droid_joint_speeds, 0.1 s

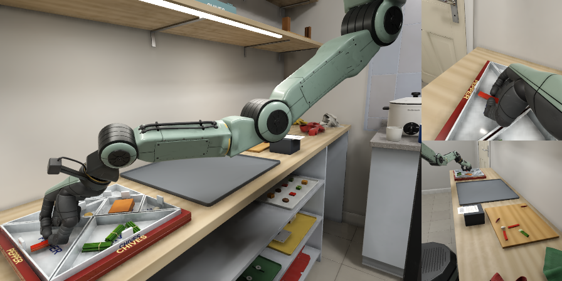R joints -62 51 42 -27 -58 78, 520 715 25, 1 41 -91, 100 0 1, 1, tips 22 40 129, 25 68 130, 8 53 78, -13 50 70. Torso joints 578. Base. Camera -56 850 333, 64 -74 -21, -76 -64 -4

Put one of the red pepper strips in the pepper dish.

[0.00, 0.00, 0.00, 0.00, 0.00, 0.00, 1.00, 0.000, 0.000, 0.000, 0.000, 0.000, 0.000, 0.000, 0.000, 0.000, 0.000, 0.000, 0.000, 0.000, 0.000, 0.000, 0.00]
